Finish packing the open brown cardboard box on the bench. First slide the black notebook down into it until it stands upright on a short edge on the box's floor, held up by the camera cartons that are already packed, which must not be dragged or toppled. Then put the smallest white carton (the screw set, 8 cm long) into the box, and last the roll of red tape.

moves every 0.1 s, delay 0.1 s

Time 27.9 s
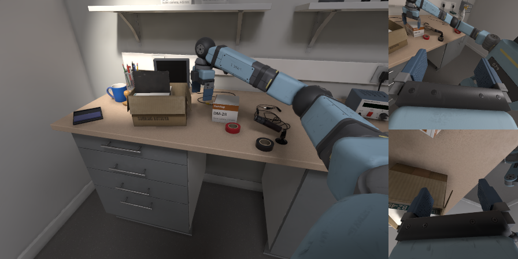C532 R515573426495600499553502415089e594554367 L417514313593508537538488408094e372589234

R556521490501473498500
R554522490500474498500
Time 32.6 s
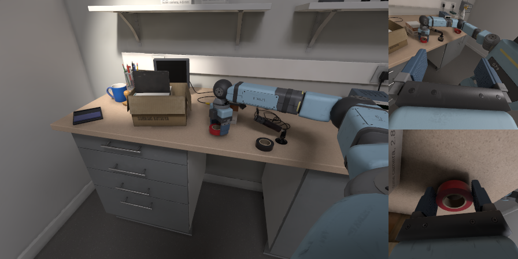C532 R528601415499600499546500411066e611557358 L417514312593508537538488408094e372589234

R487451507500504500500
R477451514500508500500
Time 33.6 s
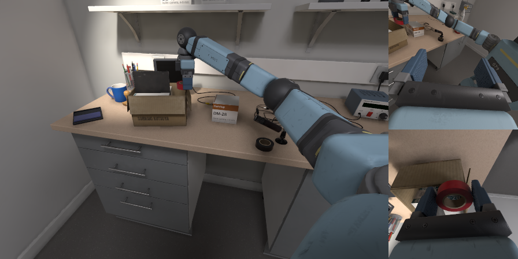C532 R489561439498600499503499400066e560548375 L417514312593508537538488408094e372589234

R474503516501504500500
R486505509
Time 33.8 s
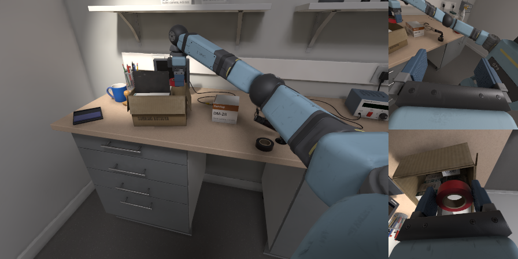C532 R483562442498600499500499400066e552546375 L417514312593508537538488408094e372589234

hold
hold
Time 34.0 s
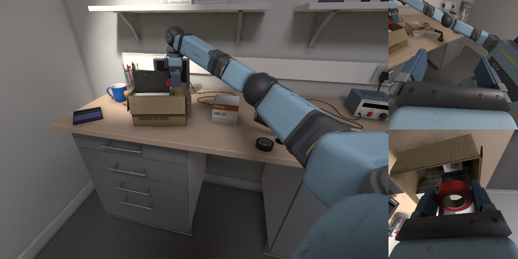C532 R482562443498600500500500400066e550546375 L417514312593508537538488408094e372589234

hold
hold
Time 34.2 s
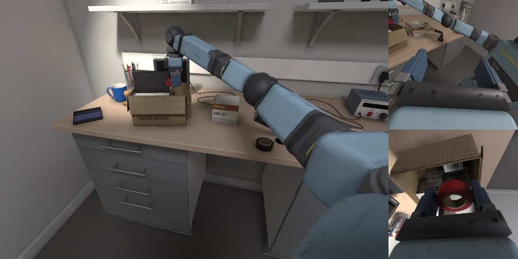C532 R482562443498600500500500400066e550546375 L417514312593508537538488408094e371589234

R500501500
hold
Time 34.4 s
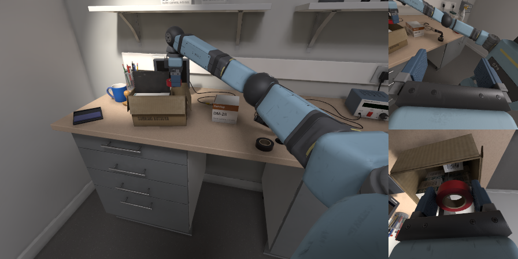C532 R482562443498600500500500400066e550546375 L417514312593508537538488408094e372589234

R501501500
hold
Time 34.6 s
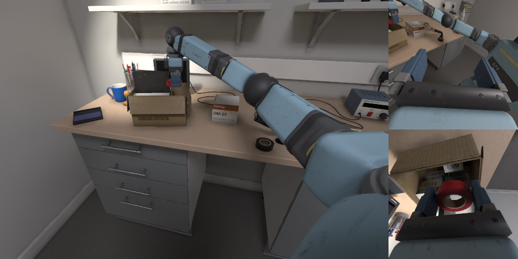C532 R482562443498600500500500400066e550546375 L417514313593508537538488408094e372589234

hold
hold
R504508500500500498500
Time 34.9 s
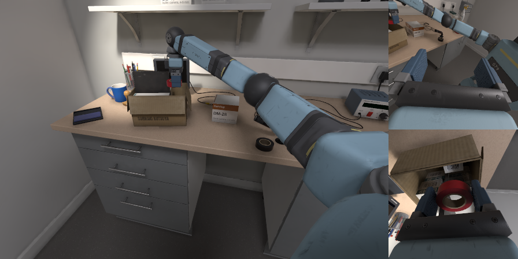C532 R482563443498600500500500400066e551546375 L417514312593508537538488408094e372589234

R507517500500500497500
R507522501
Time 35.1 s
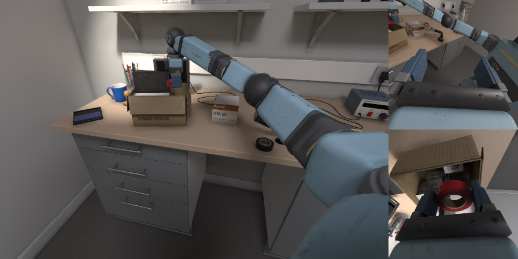C532 R483565443500600500500500400066e552548375 L417514312593508537538488408094e372589234

R504524501500500499500
R502525500500500499500
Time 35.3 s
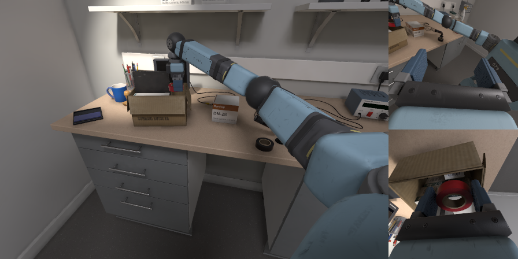C532 R485570443501600500500500400066e553550375 L417514312593508537538488408094e372589234

R500525499
R500523500
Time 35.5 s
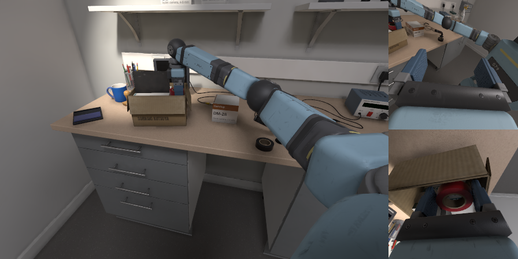C532 R485576443502600500500500400066e554553375 L417514312593508537538488408094e372589234

R500520500
R500515500
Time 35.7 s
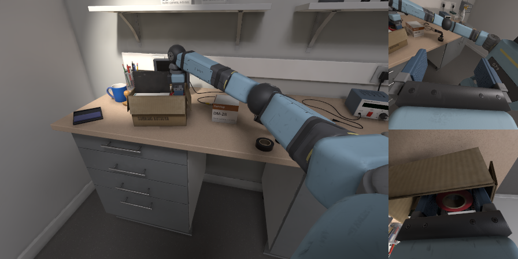C532 R485581443502600500500500400066e555555375 L417514312593508537538488408094e372589234

R500511500500500500507
R500506500
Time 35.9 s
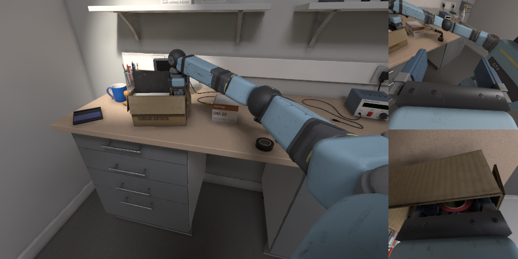C532 R485584443502600500500500400066e555556375 L417514312593508537538488408094e372589234

hold
hold
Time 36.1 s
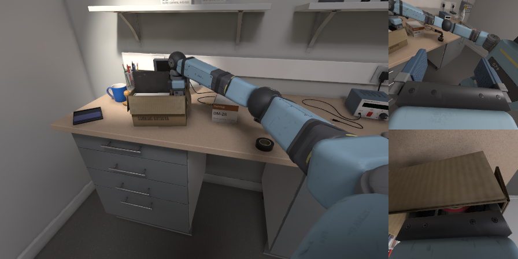C532 R485585443502600500500500400073e555556375 L417514312593508537538488408094e372589234

R500497500
R500486500
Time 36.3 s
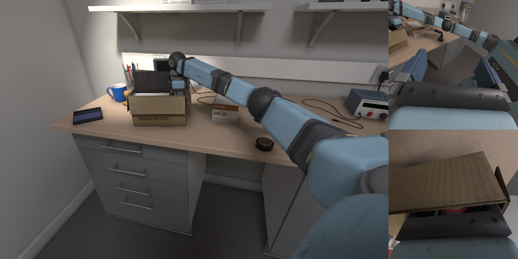C532 R485584443502600500500500400073e555556375 L417514312593508537538488408094e372589234

R500473499
R500461498
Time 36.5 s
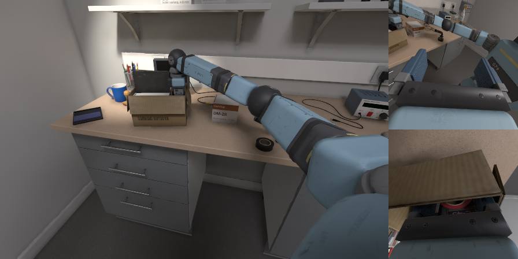C532 R485579443502600500500500400073e554554375 L417514312593508537538488408094e372589234

R501455496
R504457486e509480501
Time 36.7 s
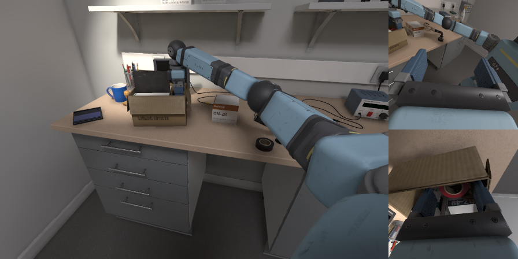C532 R485569443502600500500500400073e554549375 L417514312593508537538488408094e372589234

R507462474e524479500 Le500500500
R510465466e531475499
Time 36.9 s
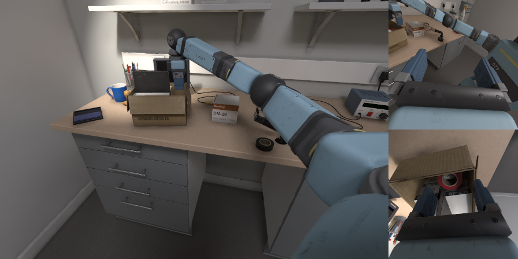C532 R487560437502600501500501400073e559545375 L417514312593508537538488408094e372589234

R511468464e533472497
R510475469e528473496
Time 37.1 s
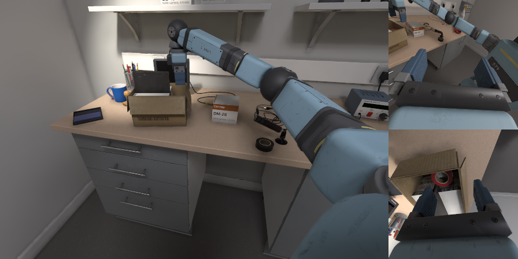C532 R489553429502600501500501400073e566539375 L417514312593508537538488408094e372589234

R507482477e520479496
R503491488e511488497
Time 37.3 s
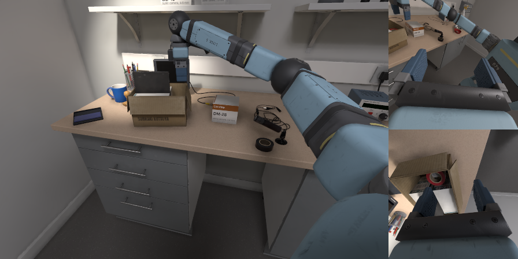C532 R490549424502600501500501400073e570534374 L417514312593508537538488408094e372589234

R501498496
R500500500
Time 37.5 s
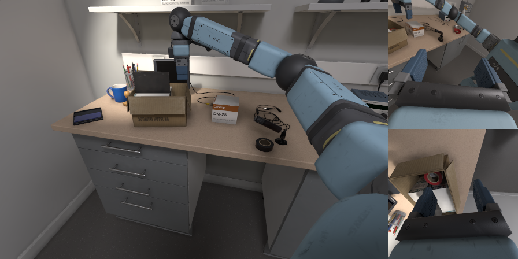C532 R490548423502600501500501400073e571533373 L417514312593508537538488408094e372589234

hold
hold
